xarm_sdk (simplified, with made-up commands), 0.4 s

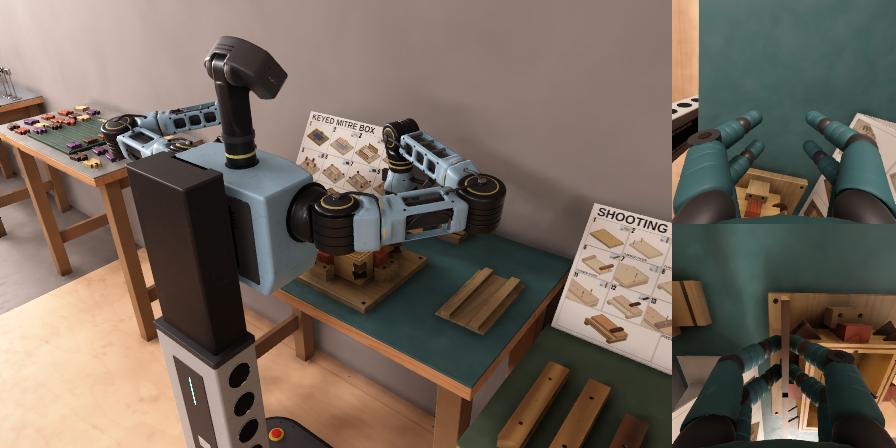R 420 -140 130, 1 -2 -100, -100 -3 -1, 0, tips 19 -7 130, 19 9 130, -19 8 131, -19 -7 131. L 317 339 136, 0 0 -100, 96 27 0, 44, tips 19 30 131, 19 -30 131, -19 -30 131, -19 30 131. Base. Camera -572 -808 781, 65 58 -49, 65 -76 -4
right.set_servo_cartesian([420.4, -140.2, 130.5, -179.2, -1.1, -88.5])
right.set_gripper_position(0)
right.move_thumb(18.6, -7.0, 129.9)
right.move_index(18.6, 8.7, 130.4)
right.move_middle(-18.6, 8.5, 131.0)
right.move_ring(-18.6, -7.2, 130.6)
left.set_servo_cartesian([317.1, 339.1, 135.5, -179.9, -0.2, 105.8])
left.set_gripper_position(336)
left.move_thumb(18.5, 30.1, 130.8)
left.move_index(18.6, -30.3, 130.9)
left.move_middle(-18.6, -30.3, 131.1)
left.move_ring(-18.6, 30.2, 131.0)
base.move(0.0, 0.0, 0.0)

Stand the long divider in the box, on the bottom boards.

right.set_servo_cartesian([325.7, -73.1, 140.5, -179.9, -2.4, -90.0])
right.set_gripper_position(3)
right.move_thumb(18.6, 11.4, 119.2)
right.move_index(18.6, -20.9, 111.3)
right.move_middle(-18.6, -22.2, 110.7)
right.move_ring(-18.6, 20.4, 111.7)
left.set_servo_cartesian([316.9, 339.0, 135.7, -180.0, -0.2, 105.8])
left.set_gripper_position(337)
left.move_thumb(18.5, 30.0, 130.8)
left.move_index(18.6, -30.7, 130.8)
left.move_middle(-18.6, -29.7, 131.3)
base.move(-0.1, 0.0, 0.0)
